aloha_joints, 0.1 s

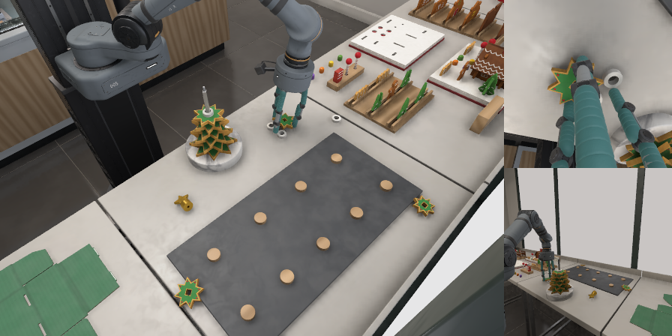R joints -32 0 49 80 -24 69 -59, 546 282 22, -7 -14 -99, 97 -26 -3, 60. Torso joints 711. Base. Camera 1048 -295 725, -48 42 -77, 69 72 -3
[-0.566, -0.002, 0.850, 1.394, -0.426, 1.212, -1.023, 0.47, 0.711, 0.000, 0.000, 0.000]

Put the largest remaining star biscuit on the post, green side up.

[-0.564, -0.003, 0.847, 1.386, -0.431, 1.226, -1.029, 0.44, 0.711, 0.000, 0.000, 0.000]
